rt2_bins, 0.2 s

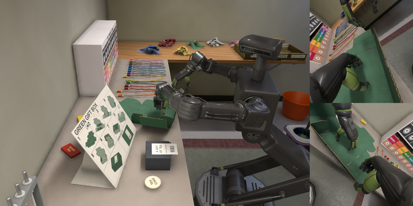R 415 -161 114, -8 -3 -100, 96 27 -8, 48, tips 15 15 124, 21 78 125, 4 78 125, -13 79 122, -28 80 109. L 504 -4 36, 0 2 -100, -28 96 1, 62, tips 15 -10 124, 21 -87 125, 4 -88 125, -12 -87 121, -27 -89 109. Base. Camera 295 1264 804, 17 -86 -49, -98 -21 2

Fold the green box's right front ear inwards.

0 132 129 117 131 120 109 127 128 128 128 128 128 128 128 128 128 128 128 128 128 128 128 128 128 112 128 129 127 79 128 132 128 128 126 128 128 127 128 128 127 128 128 127 128 128 128 128
